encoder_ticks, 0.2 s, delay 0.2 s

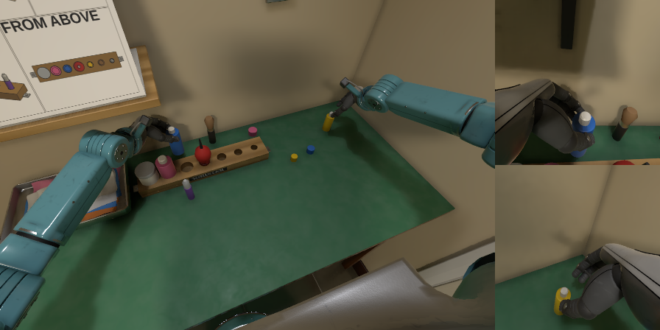R joints 60 61 -70 67 44 -35 92, 611 -523 859, 38 27 -88, 58 -82 0, 43, tips 15 18 124, 21 76 125, 4 76 125. L joints 51 11 -46 66 30 -39 70, 663 18 884, 17 -71 -68, -96 -27 4, 32, tips 15 -21 124, 22 -67 126, 4 -68 125. Torso joints 317. Base. Head -20 53. Camera 135 -26 1365, 57 -21 -80, -34 -94 0
2725,2743,1248,2810,2550,1655,3090,43,15,18,124,21,76,125,4,76,125,2626,2179,1528,2802,2393,1607,2846,32,15,-21,124,22,-67,126,4,-68,125,317,0,0,2048,1819,2648

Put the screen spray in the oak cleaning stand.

2724,2742,1248,2808,2549,1656,3090,43,15,18,124,21,76,125,4,76,125,2640,2225,1471,2825,2577,1633,2700,17,18,-41,119,21,-52,121,4,-64,123,318,0,0,2048,1820,2648
